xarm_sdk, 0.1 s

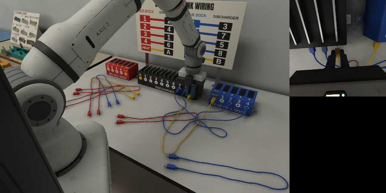R 392 -516 810, 0 1 -100, -71 -71 0, 12. Base. Camera -309 -173 1316, 82 -15 -56, -21 -98 -4
arm.set_servo_cartesian([392.5, -516.3, 810.3, -179.8, 0.2, -44.9])
arm.set_gripper_position(92)
base.move(0.0, 0.0, 0.0)

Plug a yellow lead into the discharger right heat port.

arm.set_servo_cartesian([393.1, -517.0, 810.4, -179.8, 0.3, -45.0])
arm.set_gripper_position(0)
base.move(-0.1, 0.0, 0.0)
